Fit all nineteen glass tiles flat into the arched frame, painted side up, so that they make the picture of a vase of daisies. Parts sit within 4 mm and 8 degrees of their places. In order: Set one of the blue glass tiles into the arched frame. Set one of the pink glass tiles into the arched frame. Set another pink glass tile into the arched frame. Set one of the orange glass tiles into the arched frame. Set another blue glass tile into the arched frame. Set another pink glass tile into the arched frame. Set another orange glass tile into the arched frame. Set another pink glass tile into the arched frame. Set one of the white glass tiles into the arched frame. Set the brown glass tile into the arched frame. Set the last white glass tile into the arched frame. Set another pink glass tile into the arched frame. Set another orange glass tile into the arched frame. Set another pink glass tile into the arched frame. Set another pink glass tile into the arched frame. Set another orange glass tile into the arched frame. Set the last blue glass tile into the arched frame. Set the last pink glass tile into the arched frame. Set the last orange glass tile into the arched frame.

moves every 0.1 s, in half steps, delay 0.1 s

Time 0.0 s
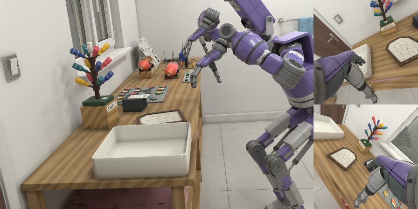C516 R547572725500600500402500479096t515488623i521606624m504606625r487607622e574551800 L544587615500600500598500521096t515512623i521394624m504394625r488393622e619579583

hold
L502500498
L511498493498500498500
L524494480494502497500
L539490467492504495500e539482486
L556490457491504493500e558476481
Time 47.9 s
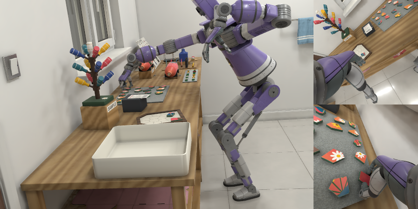C516 R434641855507600507430510430016t517525607i517568608m506544574r490541566e517576877 L570572691529594485595470496096t515512623i521394624m504394625r488393622e651532697

Rt499497500i500495500
R500500500t499498499i500499499
Rt500503498i501497498m500500498r500500499
Rt500508498i501494497m500500497r500500497
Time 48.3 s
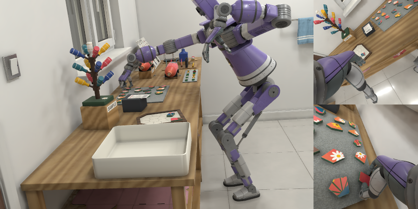C516 R434641854507600507430510430016t517523606i517565607m506544574r490541566e517576877 L570572691529594485595470496096t515512623i521394624m504394625r488393622e651532697

Rt501510498i502491497m500500497
Ri502490496m500500497r500500497
R500496500t501509497i502489496m500500497r500500497
R500486500m500500497
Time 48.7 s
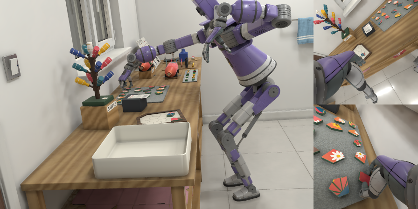C516 R434640855507600507430510430014t517526607i518566608m506544570r490541562e517576877 L570572691529594485595470496096t515512623i521394624m504394625r488393622e651532697

R502474498m500500497r500501497
R505466494500502500500e506474523
R514460481500512500500t500510495i501490495m500500497r500501497e512470539
R527450464500522500500
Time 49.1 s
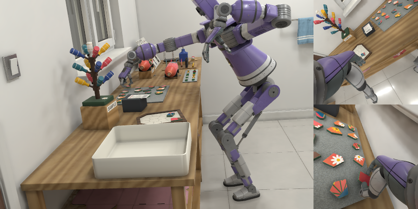C516 R435635854507600507428510431014t518525608i518565608m506544567r490542559e518573880 L570572691529594485595470496096t515512623i521394624m504394625r488393622e651532697

R545444446500534500500m500500497r500501498
R557444429500544500500
R566450416498550500500
R571456408498554498500m500501499r500501499
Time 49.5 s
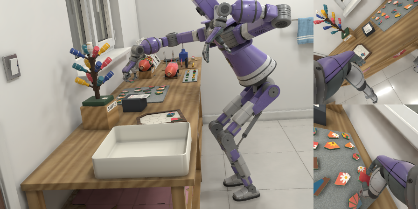C516 R445623841508600506413509452014t518526607i517566608m506544564r490543557e523565891 L571572691529594485595470496096t515512623i521394624m504394625r488393622e651532697

R575462403498558498500
R575470403498558500500
R573478406498556500500e467486447
R564484418500552498500
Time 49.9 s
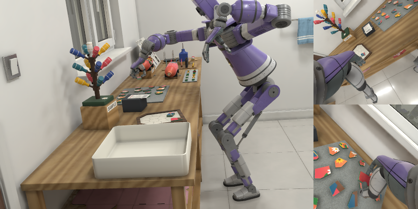C516 R461616820509600501401509492014t518526607i517566608m506545563r490543556e521561889 L570572691529594485595470496096t515512623i521394624m504394625r488393622e651532697

R555488431500544498500
R539494449500530498500
R525498468500518498500
R511500485
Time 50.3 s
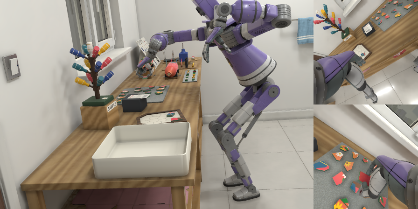C516 R471613807509600498402509520014t518526607i517566608m506545563r490543556e515560876 L570572691529594485595470496096t515512623i521394624m504394625r488393622e651532697

R504500496500502500500
hold
hold
hold
B500503499
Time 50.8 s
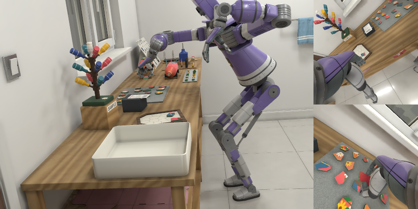C516 R472613806509600498403509522014t518526607i517566608m506545563r490543556e514560874 L570572691529594485595470496096t515512623i521394624m504394625r488393622e651532697

B500506498
B501509497
B501512496
B501515494
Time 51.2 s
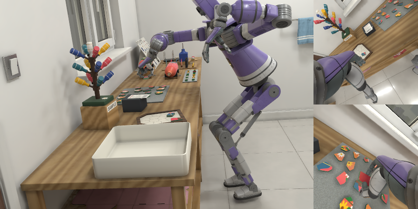C516 R472613804509600498403509523014t518526607i517566608m506545563r490543556e514560873 L570572689529594485595470496096t515512623i521394624m504394625r488393622e651532695

B501518493
Rt499509495 B501521492
B501524492
B502527491
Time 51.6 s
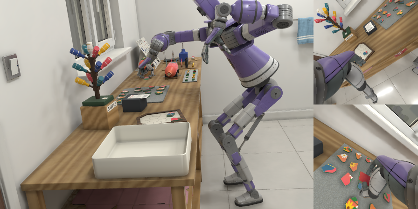C516 R473613799509600498404509525014t518526607i517566608m506545563r490543556e516560867 L568572681529594484595470494096t515512623i521394624m504394625r488393622e649532687

B502529490
B502531488
B502533488
B502535487
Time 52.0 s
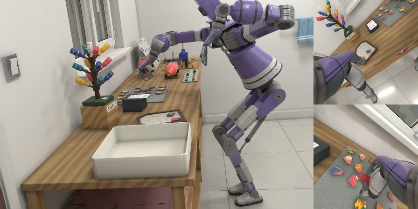C516 R474613791509600498404509528014t517526607i517566608m506545563r490543556e519560858 L565572670528594484595470490096t515512623i521394624m504394625r488393622e647532673

B502536487
B503537486
B503538486
B503539486
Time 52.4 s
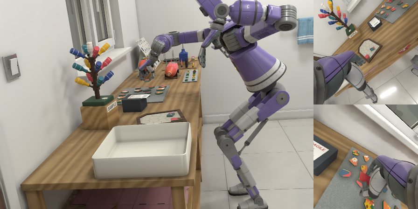C516 R474613781509600497406509532014t517526607i517566608m506545563r490543556e523560846 L561572656528594482594470487096t515512623i521394624m504394625r488393622e643532656

B503540486
B502539486
B502540485
B503539486
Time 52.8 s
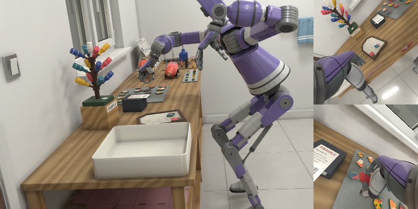C516 R474613770509600497407509536014t517526607i517566608m506545563r490543556e525560833 L556572641527594481594470483096t515512623i521394624m504394625r488393622e637532638

B503538486
B503537486
B502536487
B502534488
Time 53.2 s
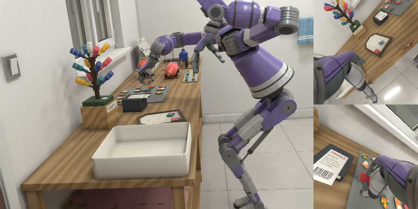C516 R474613759509600497409509540014t517526607i517566608m506545563r490543556e528560820 L550572628526594480593470479096t515512623i521394624m504394625r488393622e631532621

B502532488
B502530489
B502528490
B502527490
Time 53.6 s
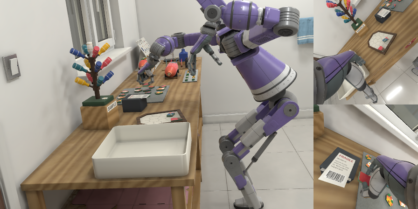C516 R474613751509600496410509542014t517526607i517566608m506545563r490543556e530560809 L545572618526594479592470476096t515512623i521394624m504394625r488393622e626532606

B501524491
B501521492
B501517494
B501514495
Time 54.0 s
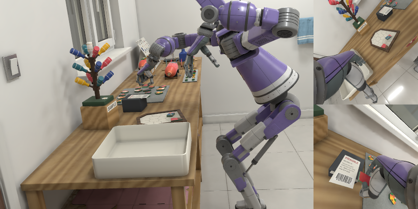C516 R473613744508600496411509545014t517526607i517566608m506545563r490543556e531560801 L541572608525594479591470473096t515512623i521394624m504394625r488393622e621532595

B501512496
B500509497
B500505498
hold
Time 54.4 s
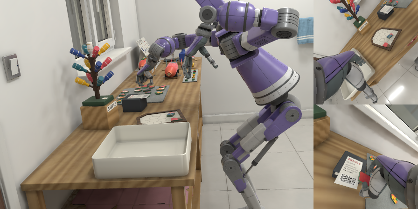C516 R473613741508600496412509546014t517526607i517566608m506545563r490543556e531560796 L539572604525594479591470472096t515512623i521394624m504394625r488393622e619532590

hold
hold
hold
R502500498
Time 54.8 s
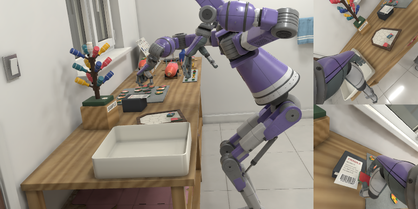C516 R473613741508600496412509546014t517526607i517566608m506545563r490543556e531560796 L539572604525594478591470472096t515512623i521394624m504394625r488393622e619532590

R505500486500508500500
R513498473500516500500
R523498452500528500500
R533500431500540500500e460500432
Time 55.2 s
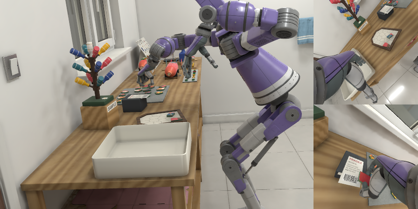C516 R475613737508600495416509553014t517526607i517566608m506545563r490543556e529560794 L539572604525594478591470472096t515512623i521394624m504394625r488393622e619532590

R542506410500550500500e452480407
R547510400500556500500e453458383
R550518396500560498500t498509495e460454370
R548526398500562500500e472464365
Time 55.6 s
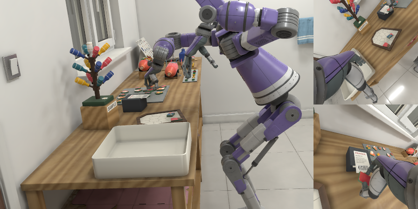C516 R483615720506600493437509577014t517526607i517566608m506545563r490543556e520557775 L539572604525594478591470472096t515512623i521394624m504394625r488393622e619532590

R545538402500560500500e485500376
R543546406500554500500e496556393
R539556421500544500500e504586414
R529556442498534500500
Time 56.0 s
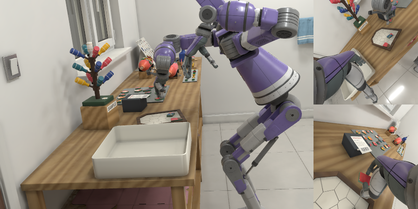C516 R493624696502600491480509597014t515526607i517566608m506545563r490543556e516558748 L539572604525594478591470472096t515512623i521394624m504394625r488393622e619532589

R515546467498520500500
R508536483500510500500
R503528492
R500522498e504522500
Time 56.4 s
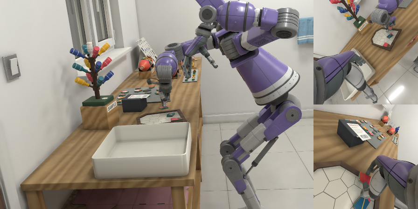C516 R497633690501600491493509599014t515526607i517566608m506545563r490543556e518569738 L539572604525594478591470472096t515512623i521394624m504394625r488393622e619532590

hold
R500502502
hold
Rt501509496
R500500500500502502500
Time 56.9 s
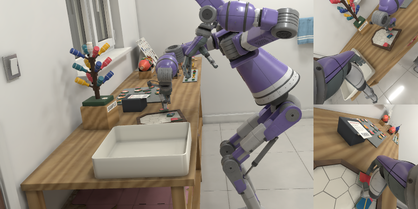C516 R497635690501600491493509599014t515526607i517566608m506545563r490543556e518572738 L539572604525594478591470472096t515512623i521394624m504394625r488393622e619532590

R502502496500512500500
R503502494500520500500
R503504494500514500500
R500506498
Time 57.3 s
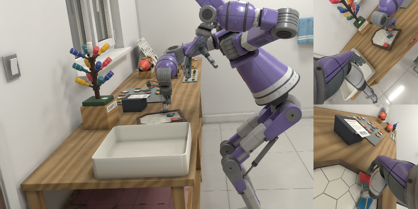C516 R497636689500600491499509600014t516526607i517566608m506545563r490543556e518573737 L539572604525594478591470472096t515512623i521394624m504394625r488393622e619532590

R500508500
R500508500
R500506500
R498506498
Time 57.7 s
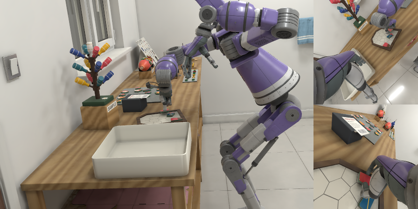C516 R497637689500600491503509600014t516526607i517566608m506545563r490543556e519574736 L539572604525594478591470472096t515512623i521394624m504394625r488393622e619532590

hold
R500504498
R502504502
R502504504
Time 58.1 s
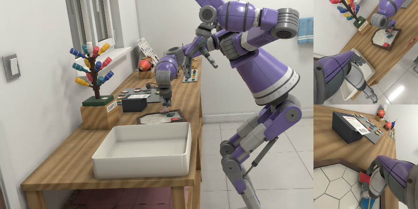C516 R497638688500600491503509600014t516526607i517566608m506545563r490543556e519574735 L539572604525594478591470472096t515512623i521394624m504394625r488393622e619532590

R500502502
hold
hold
hold
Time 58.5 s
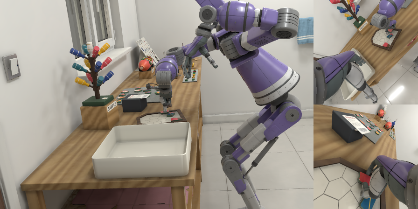C516 R497639689500600491503509600014t516526607i517566608m506545563r490543556e519574736 L539572604525594478591470472096t515512623i521394624m504394625r488393622e619532590

Rt501505498i501494498
Rt501500500i500499500
Rt500499500i500501500
Rt499498500i500502500
Rt499497500i500503500
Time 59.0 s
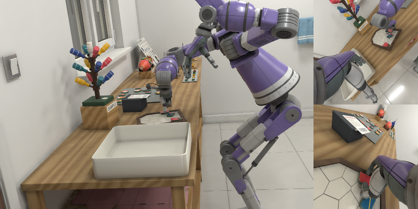C516 R497639689500600491503509600015t516526607i517566609m506545563r490543556e519574736 L539572604525594478591470472096t515512623i521394624m504394625r488393622e619532590

Rt499494500i499507499m500499503r500499503
Rt499490501i498511499m500499507r500497506
Rt500493501i499509500m500498507r500497507
Rm500500506r500498506
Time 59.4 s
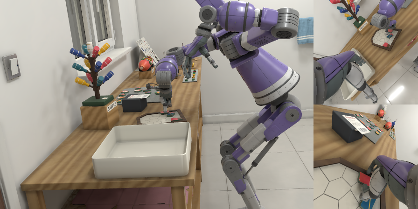C516 R497639689500600491503509600025t515519608i516573608m506544566r490542559e519574736 L539572604525594478591470472096t515512623i521394624m504394625r488393622e619532590

Ri500502500m500500505r500500504
R500494500t501500499r500500503
R500486500
R498476502
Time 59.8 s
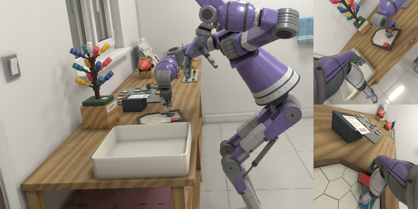C516 R497638689500600491503509600031t516515608i516579608m506543573r490540565e519574736 L539572604525594478591470472096t515512623i521394624m504394625r488393622e619532590

R497468506500498500500
R490454519500494500500
R476438538500486500500
R462430561500478500500e486442563
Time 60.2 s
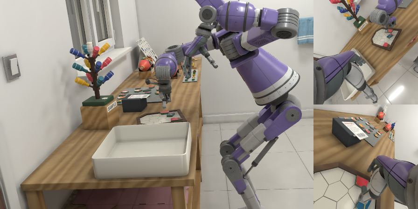C516 R496631691500600491501509600031t516515607i516579608m506543574r490540566e518571739 L539572604525594478591470472096t515512623i521394624m504394625r488393622e619532590

R448432584500470500500e490416583
R438442601500464500500e500398592
R434458610500460498500e511400593
R431474614500458498500e519436594
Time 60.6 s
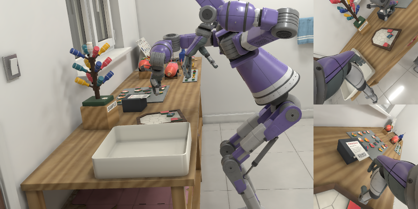C516 R485617708501600490480510597031t516515607i516579608m506543574r490540566e516554756 L539572604525594478591470472096t515512623i521394624m504394625r488393622e619532590

R429486616500458500500e525470597
R427496618500458500500
R427502620500456500500
R427506620500456502500
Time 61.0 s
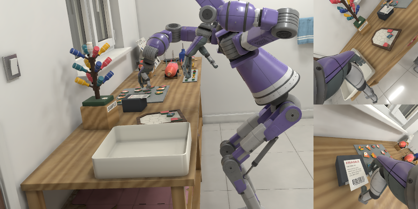C516 R472613730505599491454510588031t516515607i516579608m506543574r490540566e521545776 L539572604525595478591470472096t515512623i521394624m504394625r488393622e619532590

R427516622500456502500
R431532612500460502500
R431550612500460502500
R439562597502464502500
